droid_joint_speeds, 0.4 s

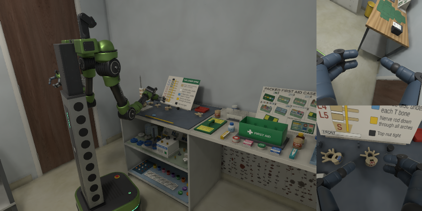R joints -27 14 95 26 -59 75, 664 74 908, 82 8 -57, 22 -96 19, 53, tips 0 -36 133, 12 34 134, -12 34 134. L joints 101 12 137 -53 -88 153, -186 551 1129, -78 -22 -59, -45 85 28, 42, tips 0 30 130, 12 -28 130, -12 -29 131. Torso joints 583. Base. Camera -383 -1523 1507, 50 80 -32, 83 -55 -6

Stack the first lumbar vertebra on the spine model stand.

[0.08, 0.08, -0.26, 0.18, 0.06, -0.26, 0.58, 0.000, 0.000, 0.000, 0.000, 0.000, 0.000, 0.000, 0.000, 0.000, 0.00, 0.00, 0.00, 0.00, 0.00, 0.00, 0.66, 0.000, 0.000, 0.000, 0.000, 0.000, 0.000, 0.000, 0.000, 0.000, 0.000, 0.000, 0.000, 0.000]
